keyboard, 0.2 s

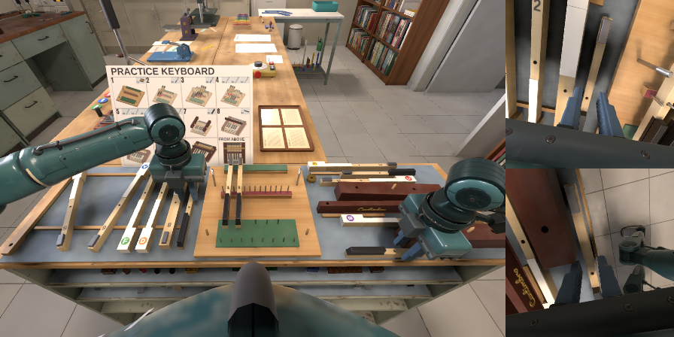R 326 446 207, 1 100 0, 1 0 -100, 24. L -163 428 338, -1 100 0, 100 1 1, 21. Base. Head 0 45. Camera 488, 0 70 71, 100 0 0

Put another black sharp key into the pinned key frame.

R> f10
